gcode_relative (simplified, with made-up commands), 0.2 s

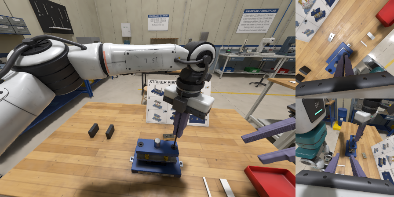R 346 -256 257, -1 77 -64, 100 2 0, 45. L 419 -74 208, 0 0 -100, -63 -77 -1, 5. Base. Camera 160 10 500, 86 9 -51, 11 -99 0

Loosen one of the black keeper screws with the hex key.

T2 G91 G1 X0.4 Y0.0 Z-1.2 A0.0 B0.0 C0.0 S0.0
